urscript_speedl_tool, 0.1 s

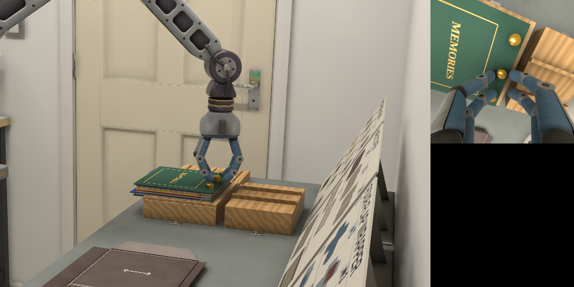R 21 385 1482, 0 100 0, 99 0 11, 22, tips 19 -19 147, 18 19 147, -18 18 146, -18 -19 146. Camera 1304, 1 21 98, 100 -4 0

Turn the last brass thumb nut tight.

speedl(in_tool([0.004, 0.041, 0.003, -0.02, -0.08, -2.25]), a=5)
rq_move(209)
set_thumb([0.000, 0.000, 0.000])
set_index([0.000, 0.000, 0.000])
set_middle([0.000, 0.000, 0.000])
set_ring([0.000, 0.000, 0.000])
